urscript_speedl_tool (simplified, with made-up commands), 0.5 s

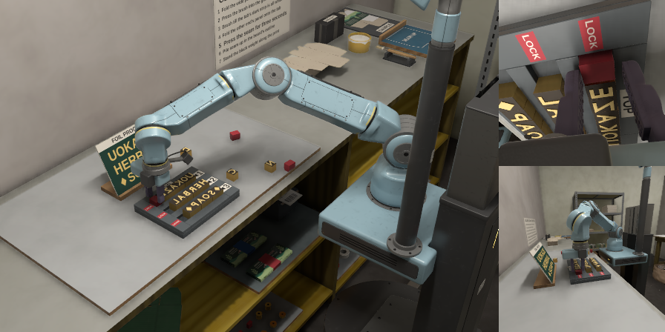R -235 1004 1290, 0 100 -2, -78 1 62, 32. Camera 1064, 0 57 82, 100 0 0

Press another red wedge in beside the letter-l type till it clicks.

speedl(in_tool([-0.126, 0.027, -0.030, 0.00, 0.00, 0.67]), a=5)
rq_move(123)
